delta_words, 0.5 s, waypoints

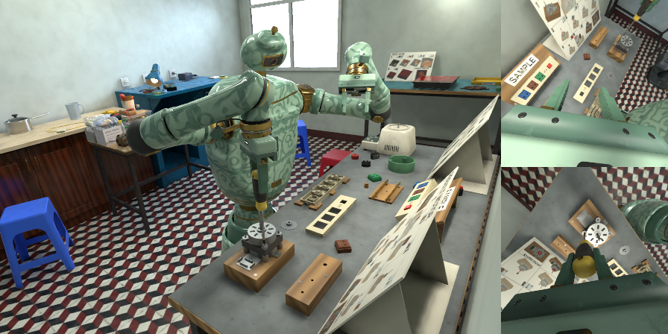R -5 322 653, -1 100 -1, -35 1 94, 32. L 313 254 990, -20 75 -63, -95 0 31, 56. Base. Camera 581, -3 39 92, 100 8 0

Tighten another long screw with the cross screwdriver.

R down 5 tipnear 1 cw 61 close 10 L near 1 B500500500
